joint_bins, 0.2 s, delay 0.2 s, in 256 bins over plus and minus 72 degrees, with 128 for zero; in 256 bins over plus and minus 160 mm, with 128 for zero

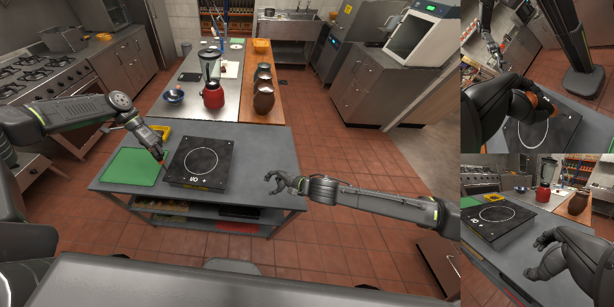R joints 64 63 -103 123 22 -26 93, 418 -117 172, -10 51 -85, 98 21 1, 44, tips 13 11 105, 20 68 105, 6 68 105, -8 34 55, -18 33 50. L joints 100 60 -121 79 137 -79 -111, 467 332 256, 0 0 -100, 44 90 0, 25, tips 13 -20 104, 21 -56 105, 5 -58 106, -9 -36 47, -18 -35 43. Torso joints 919. Base. Head 6 51. Camera 131 8 723, 62 6 -78, 10 -99 0

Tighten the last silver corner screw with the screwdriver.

128 128 128 128 128 128 128 140 128 128 128 128 128 128 128 128 128 128 128 128 128 128 128 133 141 125 146 110 154 174 30 128 128 128 128 128 128 128 128 128 128 128 128 128 128 128 128 128 128 128 128 128
